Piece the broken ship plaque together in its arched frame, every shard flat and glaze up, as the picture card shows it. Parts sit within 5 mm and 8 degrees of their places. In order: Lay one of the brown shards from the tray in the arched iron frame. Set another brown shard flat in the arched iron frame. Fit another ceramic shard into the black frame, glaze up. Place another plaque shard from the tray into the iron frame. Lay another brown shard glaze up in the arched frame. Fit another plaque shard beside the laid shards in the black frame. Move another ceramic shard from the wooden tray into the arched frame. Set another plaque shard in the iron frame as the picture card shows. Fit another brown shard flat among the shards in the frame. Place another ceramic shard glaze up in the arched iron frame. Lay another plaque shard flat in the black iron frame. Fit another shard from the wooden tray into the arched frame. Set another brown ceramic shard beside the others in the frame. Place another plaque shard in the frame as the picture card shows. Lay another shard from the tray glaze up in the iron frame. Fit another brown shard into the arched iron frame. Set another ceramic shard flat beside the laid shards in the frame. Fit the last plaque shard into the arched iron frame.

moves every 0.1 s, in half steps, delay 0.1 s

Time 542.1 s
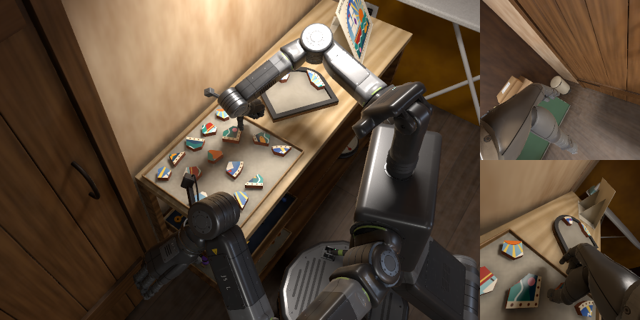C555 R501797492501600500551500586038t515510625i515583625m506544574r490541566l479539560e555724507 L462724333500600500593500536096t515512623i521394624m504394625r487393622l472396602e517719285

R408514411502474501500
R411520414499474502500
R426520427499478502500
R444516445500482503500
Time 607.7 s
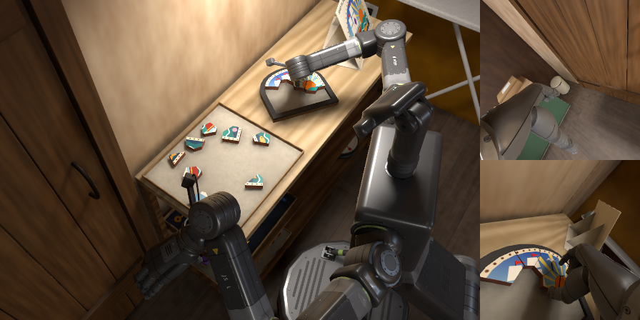C555 R553799549507598517534481592032t515515624i515580626m506544574r490540566l479539559e617739528 L462724334500600500593500536096t515512623i521394624m504394625r487393622l472396602e517719285

R481502523500500503500
R473504529
R476502525i500499500
R486502514
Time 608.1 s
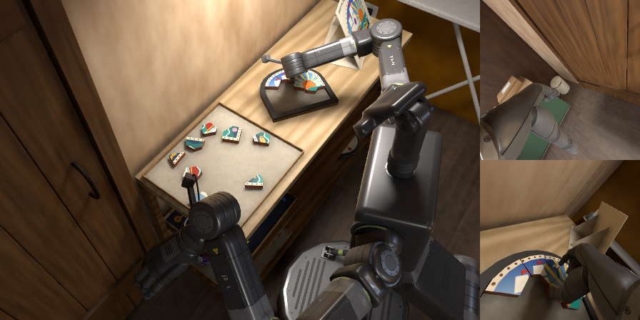C555 R549800554506598517534482592032t515515624i515580626m506544574r490540566l479539559e614738529 L462724334500600500593500536096t515512623i521394624m504394625r487393622l472396602e517719285

R495508506
R499516502
R503516500e494496500
R503510500
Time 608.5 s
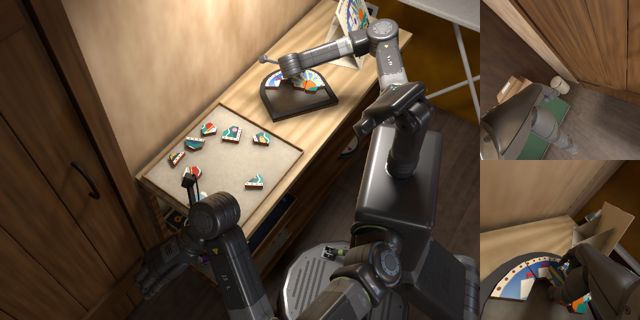C555 R547803555506598517534482592032t515515624i515579626m506544574r490540566l479539559e612738529 L462724334500600500593500536096t515512623i521394624m504394625r487393622l472396602e517719285

R503502500
R508500499
R508498499
R507498501
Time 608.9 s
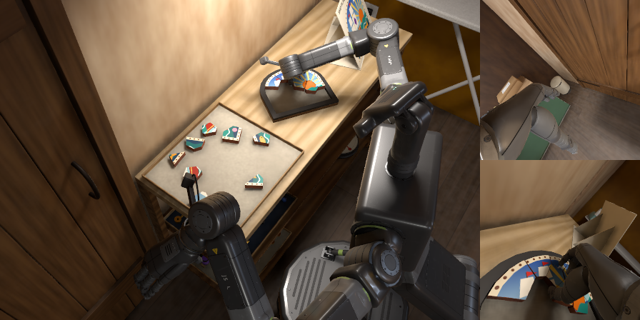C555 R548804555506598517534482592032t515515624i515579626m506544574r490540566l479539559e612738529 L462724334500600500593500536096t515512623i521394624m504394625r487393622l472396602e517719285

R503496500
R501494498
R500492497
R498488499
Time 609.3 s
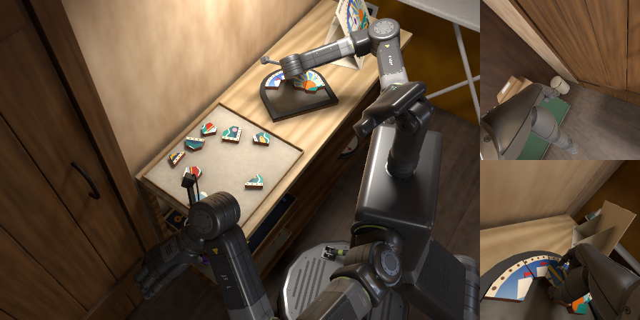C555 R549803555506598517534482592032t515515624i515579626m506544574r490540566l479539559e613738529 L462724334500600500593500536096t515512623i521394624m504394625r487393622l472396602e517719285

R498480499
R503476497
R512480489493500502500
R521488478486500504500
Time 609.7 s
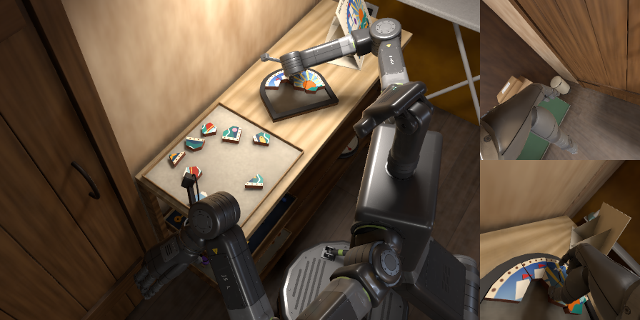C555 R549800555506598517534482592032t515515624i515579626m506544574r490540566l479539559e613738529 L462724334500600500593500536096t515512623i521394624m504394625r487393622l472396602e517719285

R529492472484500507500
R532492469482500509500
R525494474484500507500
R516494482489500504500
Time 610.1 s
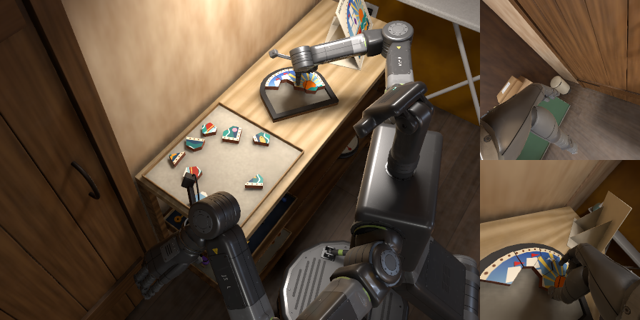C555 R555798549501600504535496594032t515515624i515579626m506544574r490540566l479539559e622740528 L462724334500600500593500536096t515512623i521394624m504394625r487393622l472396602e517719285

R508496491493500502500
R503498497
hold
hold
R498498493t500495500i500505500
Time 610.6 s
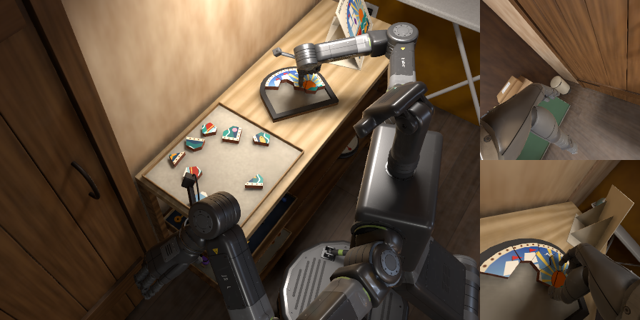C555 R556798547500600500535500594032t515515624i515579626m506544574r490540566l479539559e626741527 L462724334500600500593500536096t515512623i521394624m504394625r487393622l472396602e517719285

R493496484t500492500i500508500
R481494460500498500500
R468492436500496500500
R453492410
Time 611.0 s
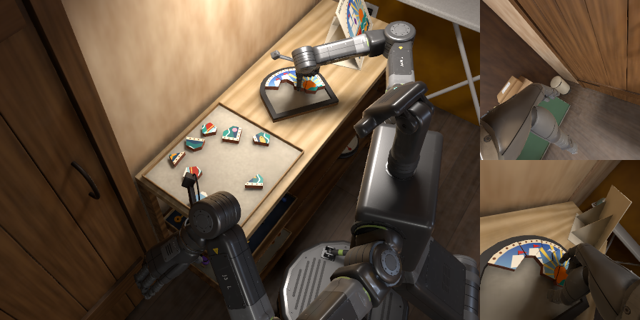C555 R553797541499600500534500594042t515508625i515586626m506544574r490540566l479539559e624740527 L462724334500600500593500536096t515512623i521394624m504394625r487393622l472396602e517719285

R446494394501496498500e411468509
R444494387500494500500e398464503
R444496387e392468495
R443498385498496499500e381474485
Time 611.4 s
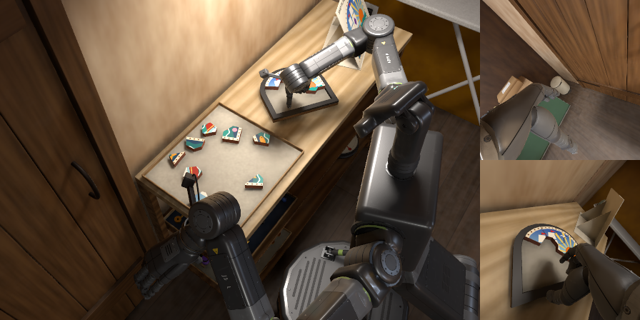C555 R542796519499600501530500595043t515507624i515587626m506544574r490540566l479539559e606734529 L462724334500600500593500536096t515512623i521394624m504394625r487393622l472396602e517719285

R443498385498494499500e377474474
R444500384e372462459
R444500384499496502500e372456444
R443496388499496502500e381458433
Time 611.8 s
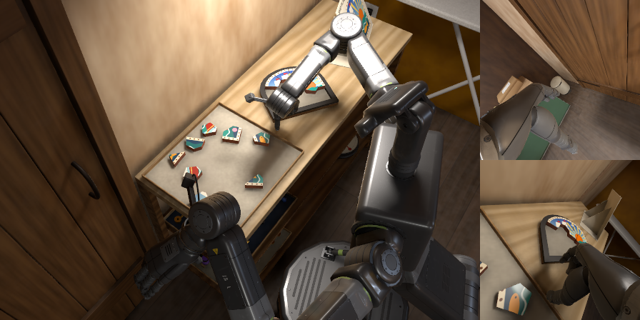C555 R530797494500600501528499596043t515507624i515587626m506544574r490540566l479539559e579727522 L462724333500600500593500536096t515512623i521394624m504394625r487393622l472396602e517719285

R441494387498494499500e388452415
R446498388498494499500e395466411
R444496387499494502500e407464400
R445500385e414480395
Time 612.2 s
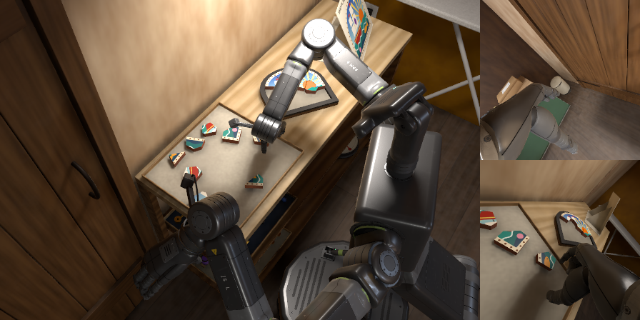C555 R518796469500600501524499597043t515507624i515587626m506544574r490540566l479539559e555718505 L462724333500600500593500536096t515512623i521394624m504394625r487393622l472396602e517719285

R444498387499496502500e427474388
R444498390499494502500e436490387
R444498390499494502500e445506395
R447504389498494499500e450532402
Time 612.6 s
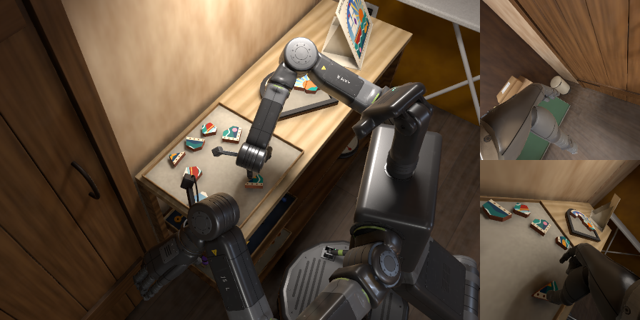C555 R506796445500600501521499598043t515507624i515587626m506544574r490540566l479539559e539714481 L462724333500600500593500536096t515512623i521394624m504394625r487393622l472396602e517719285

R446508388499494502500e450568410
R446516391499494502500e457594418
R448518395499496502500e466602413
R459520413499496502500e478590418
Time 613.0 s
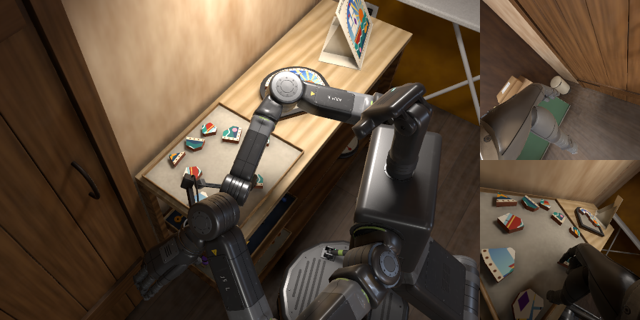C555 R494799420501600500517500599043t515507624i515587626m506544574r490540566l479539559e529727461 L462724333500600500593500536096t515512623i521394624m504394625r487393622l472396602e517719285

R468518433e490560428
R480510462500498503500e497528451
R491504482
R498500496
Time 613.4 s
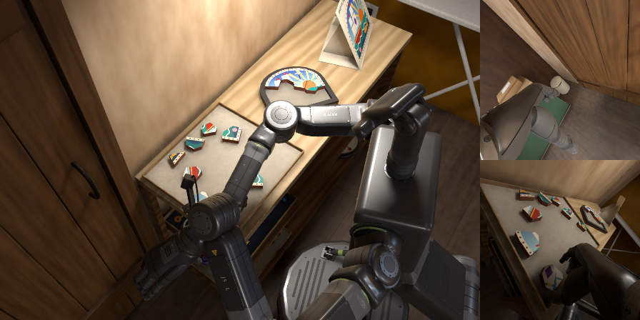C555 R488802407501600500515500599043t515507624i515587626m506544574r490540566l479539559e526740446 L462724333500600501593500536096t515512623i521394624m504394625r487393622l472396602e517719285

hold
hold
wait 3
R503498503
R505498504
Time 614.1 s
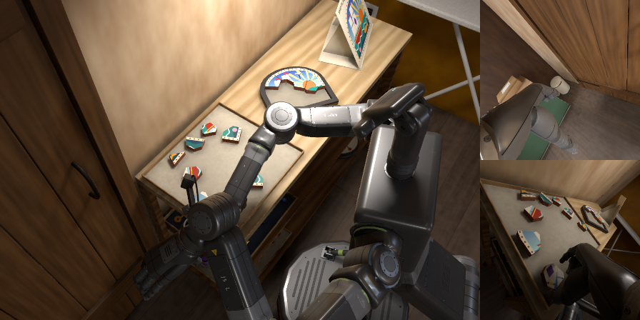C555 R488803407500600500515500599043t515507624i515587626m506544574r490540566l479539559e526740445 L462724333500600500593499536096t515512623i521394624m504394625r487393622l472396602e517719285

hold
hold
hold
R503510503t500506500i500496500e500516497
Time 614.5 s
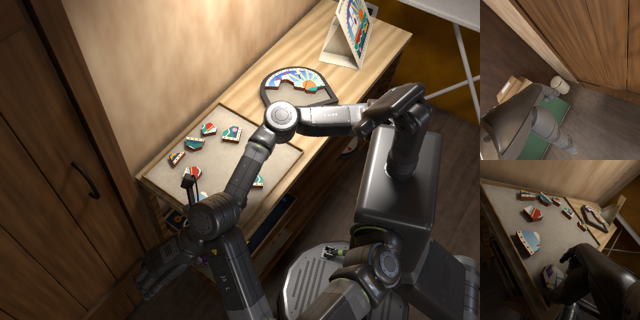C555 R488803407500600500515500599043t515507624i515587626m506544574r490540566l479539559e526740446 L462724333500600500593499536096t515512623i521394624m504394625r487393622l472396602e517719285

R503522503e500528497
R503522503i500496500e500526497
R503516500t500504500i500496500
R503508500i500496500
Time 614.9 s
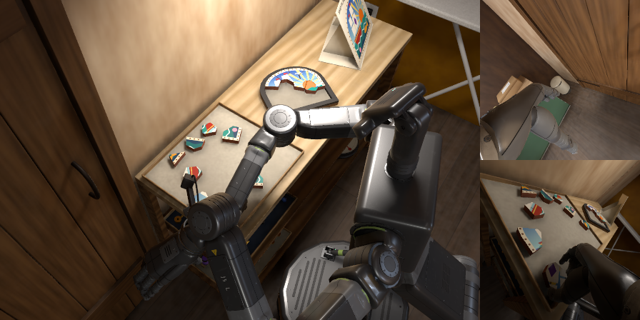C555 R488807407500600500515500599036t515512625i515582626m506544574r490540566l479539559e526744446 L462724333500600500593499536096t515512623i521394624m504394625r487393622l472396602e517719285

Rt500503500i500495500
Rt500503500i500495500
Rt500499500i500499500
Rt500504499i500496499
Rt500509499i501492499m500500498r500500498l500500498
Rt500512498i501489498m500500497r500500497
R502496501m500500497l501500497
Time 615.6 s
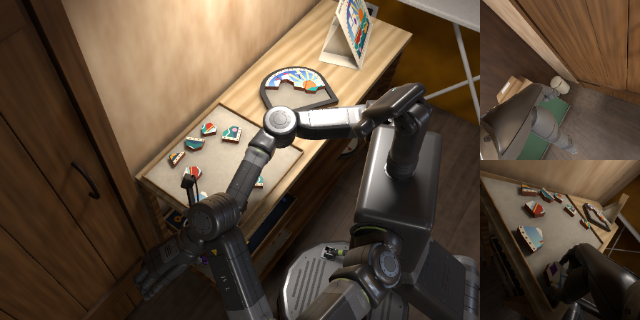C555 R488808407500600500515500599031t515515624i515578625m506544573r490540565l479539558e526745446 L462724333500600500593499536096t515512623i521394624m504394625r487393622l472396602e517719285

R502490501t501512499i501488499m500500497r500500497
R503480503m500500497r500500497l501500498
R503462503500498500500m500500497l500500498e500468500
R503446505500496500500i501488498m500500497r500500497l500500498e500450503
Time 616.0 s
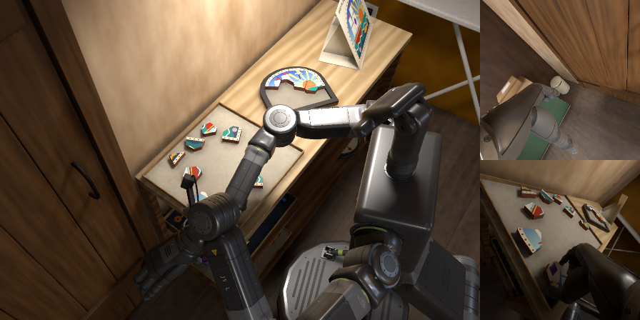C555 R488805407500600500515500599030t515516624i515577626m506544569r491540561l480539555e526744446 L462724333500600500593499536096t515512623i521394624m504394625r487393622l472396602e517719285

R512444520500486500500e502450525
R520452541500472500500m500500497r499500497l500501498
R530470573500450500500
R538488598500432500500t501513498m500500497r500501498l500501498
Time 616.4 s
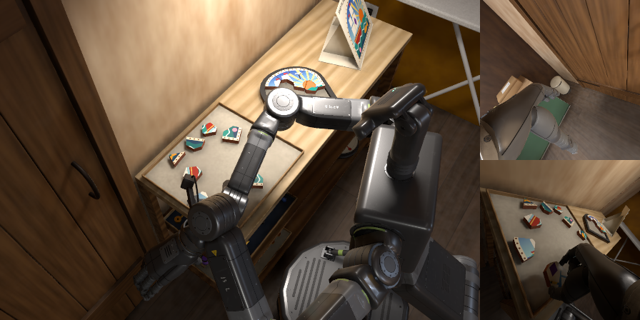C555 R490795413500600500500500600030t515515624i515577625m506544565r490540558l479540553e527734453 L462724333500600501593499536096t515512623i521394624m504394625r487393622l472396602e517719285

R546496615500420500500e551460653
R553496623500412500500e577460665
R554496622501410498500t501512498m500501499r499501499l500501499e603472666
R554498622501412498500e631484661
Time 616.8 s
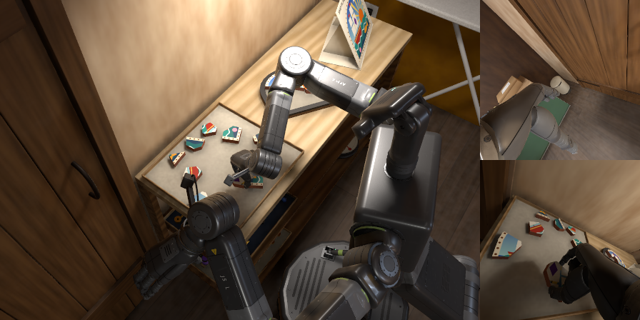C555 R499794438499600500442500582030t515516624i515577625m506544563r491541557l479541552e537726485 L462724333500600501593499536096t515512623i521394624m504394625r487393622l472396602e517719285

R552498618500414497500e661498653
R552498615498416499500r500502499e688510634
R548496607500422500500e693522604
R543498594500432500500e671526567
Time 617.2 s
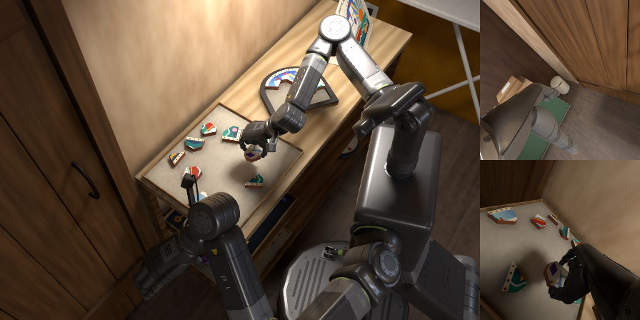C555 R510794463501600500405501533030t515516624i515577625m506545562r490542556l478542551e569725517 L462724333500600501593499536096t515512623i521394624m504394625r487393622l472396602e517719285

R537498586500438500500e649530540
R532496580500442500500e628528522
R532498574500446500500e603526509 Le503496500
R530498573502448501500e582524502
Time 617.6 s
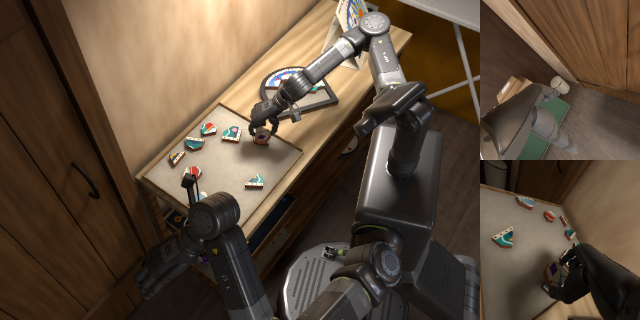C555 R517794481501600500401501488030t515516624i515577625m506545562r490543556l478542551e602731528 L462724334500600500593500536096t515512623i521394624m504394625r487393622l472396602e517719285

R528498571502448501500e562526501
R527496573502446501500
R530500573500444500500
R533498573500444500500
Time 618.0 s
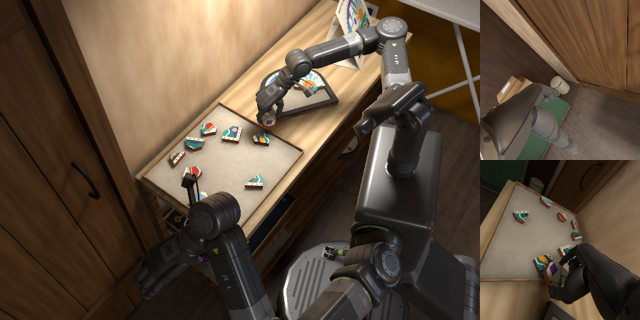C555 R523794497500600500412500452030t515516624i515577625m506545562r490543556l478542551e617736528 L462724334500600500593500536096t515512623i521394624m504394625r487393622l472396602e517718285

R535498579500440500500
R539502591501430498500
R541506603501422498500
R543510610500416500500
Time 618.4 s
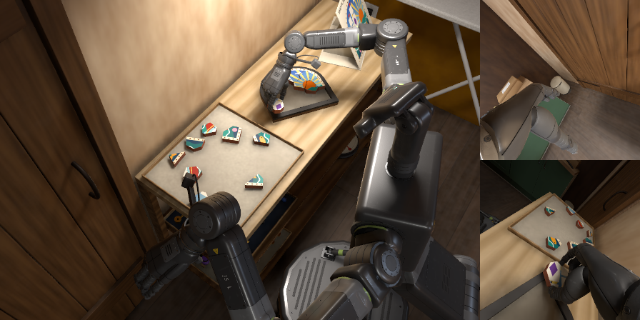C555 R530795516500600500443500418030t515516624i515577625m506545562r490543556l478542551e617738528 L462724334500600500593500536096t515512623i521394624m504394625r487393622l472396602e517718285

R546512610500416500500
R540512595500426500500
R531510571501442498500
R519506542503464497500
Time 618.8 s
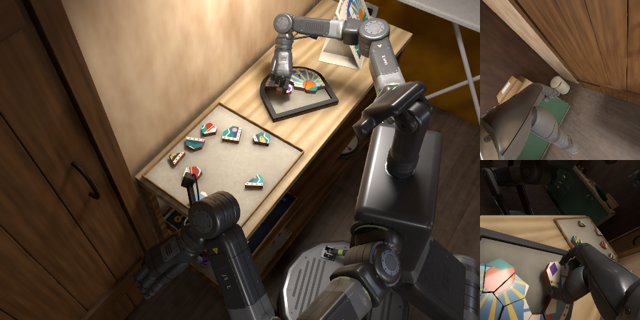C555 R538798538499600499495499400030t515516624i515577625m506545562r490543556l478542551e604738529 L462724334500600500593500536096t515512623i521394624m504394625r487393622l472396602e517719285

R510502519503482497500
R503498505
R502498501503498500500
R501498498
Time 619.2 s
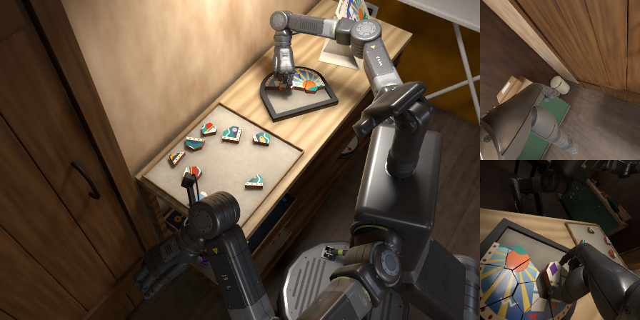C555 R540799542500600499507499400030t515516624i515577625m506545562r490543556l478542551e598738528 L462724334500600500593500536096t515512623i521394624m504394625r487393622l472396602e517718285

hold
Rt500512498
hold
hold
hold
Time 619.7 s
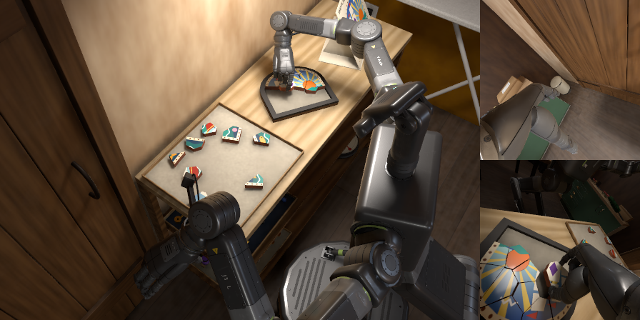C555 R540799542500600500507500400030t515516624i515577625m506545562r490543556l478542551e599738528 L462724334500600500593500536096t515512623i521394624m504394625r487393622l472396602e517718285

R501496496
hold
hold
R501500498
R500508500t500509499i502491499
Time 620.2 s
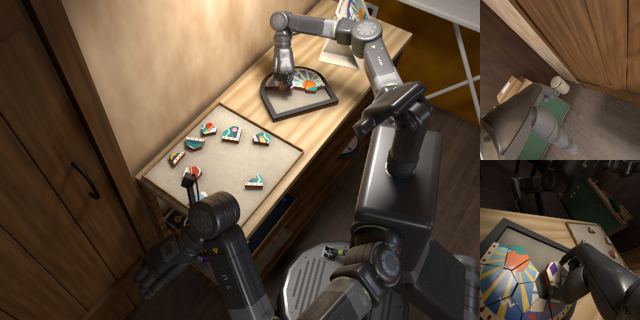C555 R540799542500600500507500400030t515516624i515577625m506545562r490543556l478542551e599738528 L462724334500600500593500536096t515512623i521394624m504394625r487393622l472396602e517718285

R500516500498498499500t499507499i501492499
R501520498t500506500i501494500m500500501r500500501l500500501
R501520498t500505500m500500502r500499502l500500502
R501514498t501505500i501495500m500499503r500499503l501499502
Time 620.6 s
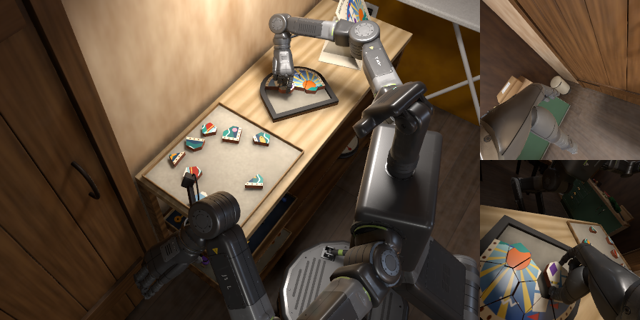C555 R540802542501600499508499400031t514515624i515577626m506545563r490543556l478542551e597739528 L462724334500600500593500536096t515512623i521394624m504394625r487393622l472396602e517718285

R501508498t501504500i500496499m500499503r500499503l501499502
R500502497m500499503l501499502
R501500498m500500503r500499502
Ri500497500l500500502
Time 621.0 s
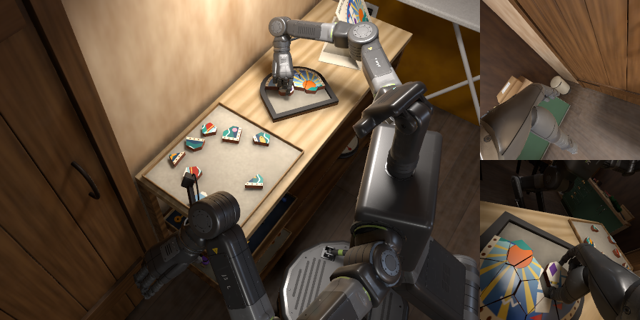C555 R540805542501600500508499400031t515514624i515577625m506544566r490542559l479540554e597740528 L462724334500600500593500536096t515512623i521394624m504394625r487393622l472396602e517718285

R501498498m500500502
Rt500504500r500500501l500500501
hold
R501496498503500500500t500502500i500497500
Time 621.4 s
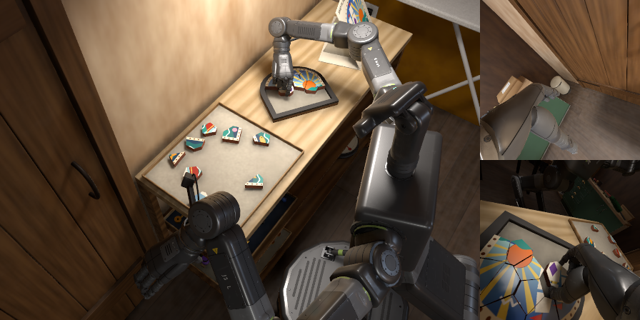C555 R540805542501600500508499400031t515515625i515578626m506544569r490541561l478540555e597741528 L462724334500600500593500536096t515512623i521394624m504394625r487393622l472396602e517718285

R500494497510500501500t500501500i500499500
R498492496517500501500t500499500i500501500r500500499
R495490493523500501500t500499500i500501500
R495490496521500503500t500498500i500502500
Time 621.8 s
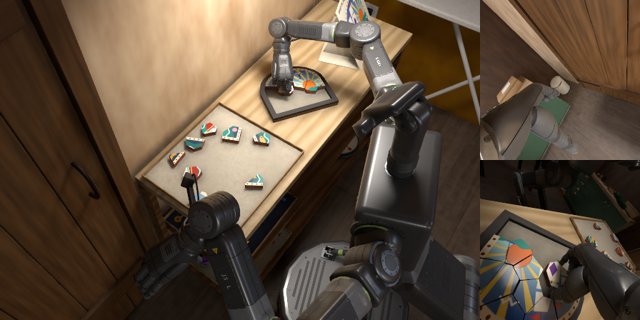C555 R539805542500600506508506401032t515514625i515579626m506544569r490541561l478540555e599740528 L462724334500600500593500536096t515512623i521394624m504394625r487393622l472396602e517718285

R498492506514500502500t500497500i500504500r500500501
R504496517i500503500m500500502r500500502l500500502
R505498522m500500503
R505498522r500500502
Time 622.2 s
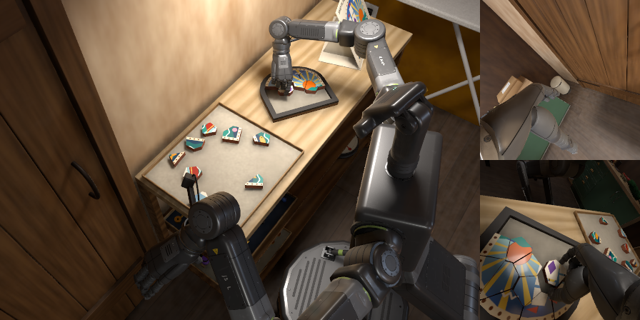C555 R539803544499599517508517402037t515512625i515583626m506544570r490541561l478540556e601738529 L462724334500600500593500536096t515512623i521394624m504394625r487393622l472396602e517718285

R504498517l500499501
R504498508r500499501
hold
R500498500i501498500
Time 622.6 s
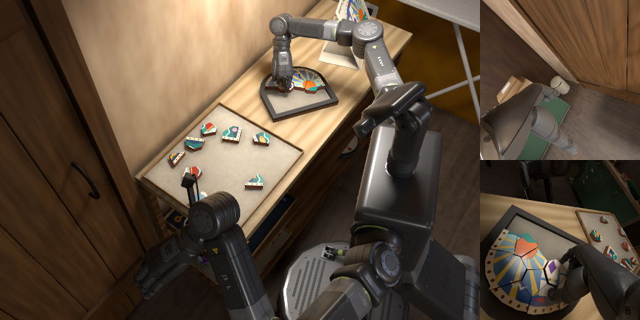C555 R539804547499599517508517402038t515511625i515584626m506544572r490541563l478539558e600739528 L462724334500600500593500536096t515512623i521394624m504394625r487393622l472396602e517718285

hold
R501498498i500499500
hold
hold
hold
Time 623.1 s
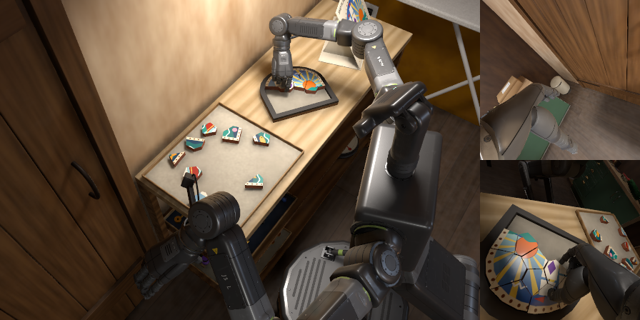C555 R539804547499599517508517402037t515511625i515582626m506544572r490540564l478539558e599739528 L462724334500600500593500536096t515512623i521394624m504394625r487393622l472396602e517718285

R501494498t500499500i500501500
R501488498
R500478497500502500500
R497468495500506500500m500500501r500500501l501500501
R485468487497520500500r500500502
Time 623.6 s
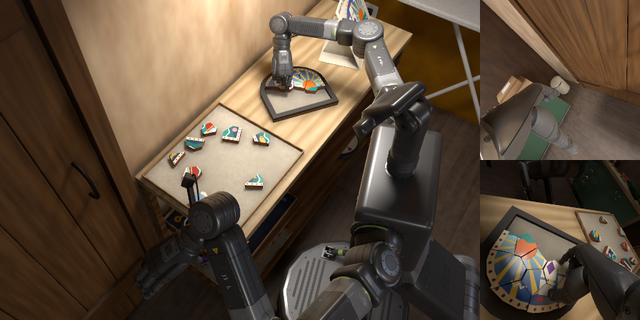C555 R539802547500599517508517402038t515510625i515583626m506544572r490540564l478539558e600738528 L462724334500600500593500536096t515512623i521394624m504394625r487393622l472396602e517718285

R467472477497536500500m500500502e498488499
R447484463497560500500l500500501e500490500
R431492452496578502500e504496501
R423496445495590503500e512500502
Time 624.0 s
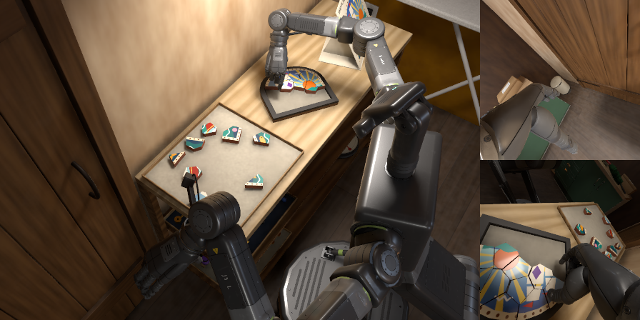C555 R532797543504599515481515403038t515510625i515583626m506544574r490540565l479539559e600736528 L462724334500600500593500536096t515512623i521394624m504394625r487393622l472396602e517719285

R420498443496596505500e514496502
R422498444498594506500
R425496446498588506500
R429496450498582506500
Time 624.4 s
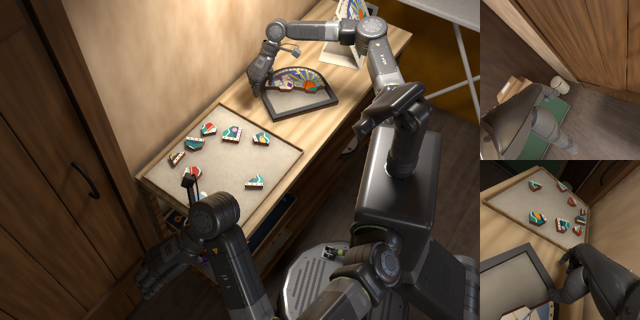C555 R516796531510599507425512435038t515510625i515583626m506544574r490540566l478539560e602735529 L462724334500600500593500536096t515512623i521394624m504394625r487393622l472396602e517719285

R437496454499574507500
R443498456499570507500e473474495
R444498458500568506500e462470492
R444496458500568506500e451488490
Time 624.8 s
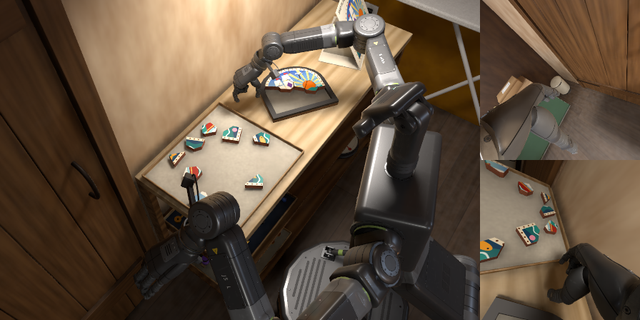C555 R502796521509600501401509485038t515510625i515583626m506544574r490540566l478539560e598732528 L462724334500600500593500536096t515512623i521394624m504394625r487393622l472396602e517718285

R444500458500568506500e441510489
R438502455502574504500e425528486 Le497504500
R434504454503580505500e406526475
R431514452503584505500
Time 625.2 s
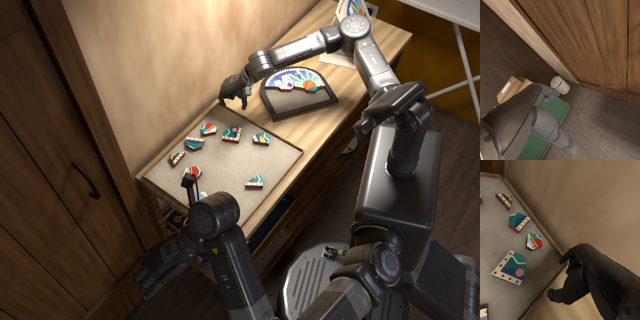C555 R489796511505600498407505535038t515510625i515583626m506544574r490540566l478539560e585732525 L462723334500600501593500536096t515512623i521394624m504394625r487393622l472396602e517719285

R425514446503588505500
R433518449505582504500
R447518457505568504500
R467512474503544503500
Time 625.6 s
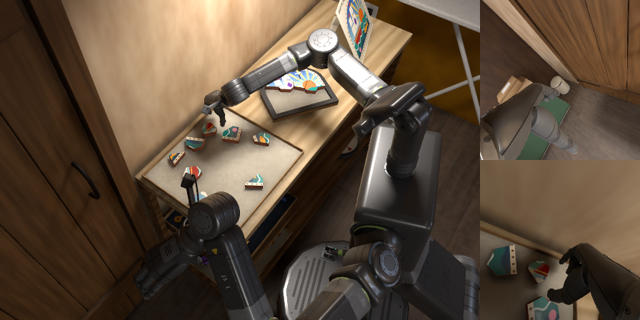C555 R474800500501600499444502583038t515510625i515583626m506544574r490540566l479539560e559736513 L462724333500600500593500536096t515512623i521394624m504394625r487393622l472396602e517719285

R483506489502524501500e463500466
R497502497500510500500e485494484
R500498500e492502494
Re497504497
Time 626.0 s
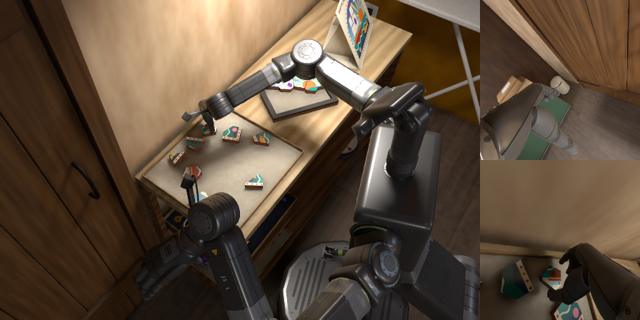C555 R469802496500600500464500593038t515510625i515583626m506544574r490540566l479539560e550737505 L462724333500600500593500536096t515512623i521394624m504394625r487393622l472396602e517719285

hold
hold
hold
R504498501
R505498504
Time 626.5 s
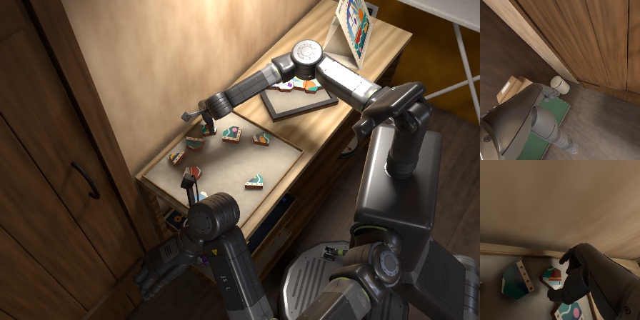C555 R469802496500600500463500593038t515510625i515583626m506544574r490540566l479539560e550737504 L462724333500600500593499536096t515512623i521394624m504394625r487393622l472396602e517719285

hold
hold
R502512501i500499500
R502524501t500504500i500496500
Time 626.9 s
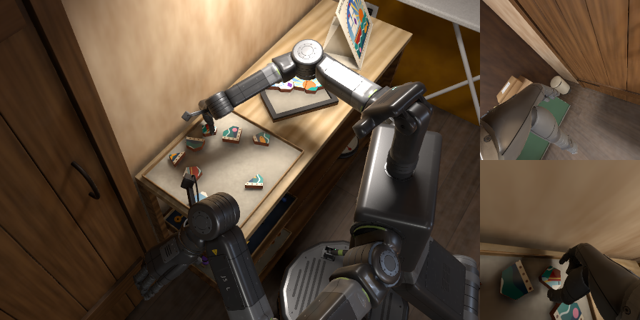C555 R469802497500600500463500593038t515510625i515583626m506544574r490540566l479539560e550737505 L462724333500600500593499536096t515512623i521394624m504394625r487393622l472396602e517719285

R502526501
R502516501i500495500
R503510500t500503500i500495500
Rt500504500i500495500
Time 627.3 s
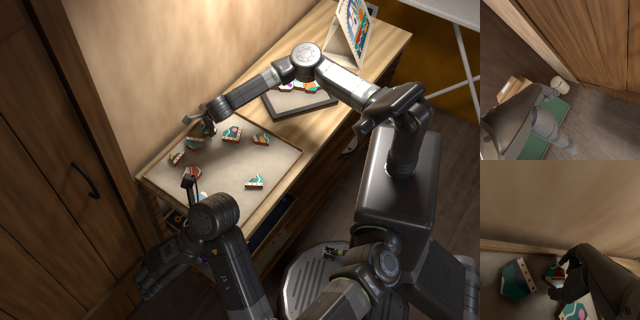C555 R469807497500600500463500593033t515513625i515579626m506544574r490540566l479539560e550740504 L462724333500600500593499536096t515512623i521394624m504394625r487393622l472396602e517719285

Ri500494500
Rt500504500i500494500
Rt500505500i500498500
Rt500504499i500496499
